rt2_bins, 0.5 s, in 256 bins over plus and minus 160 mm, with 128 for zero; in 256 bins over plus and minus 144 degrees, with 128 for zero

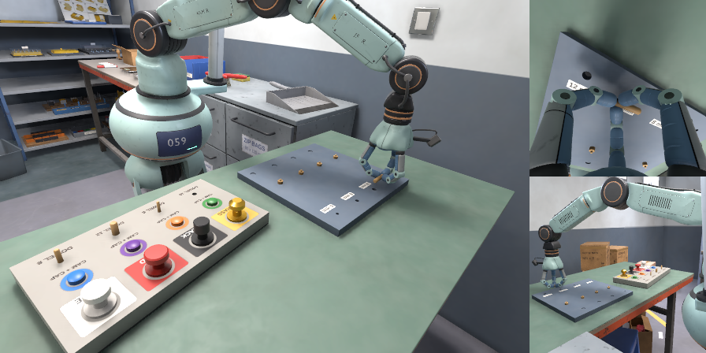R 576 318 37, 1 0 -100, 14 -99 0, 6, tips 0 -10 130, 10 4 131, -11 4 131. Base. Camera 922 -316 383, -70 53 -47, 59 81 4

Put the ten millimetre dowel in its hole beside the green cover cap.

0 128 128 160 128 128 128 255 128 128 128 128 128 128 129 128 128 128 128 128
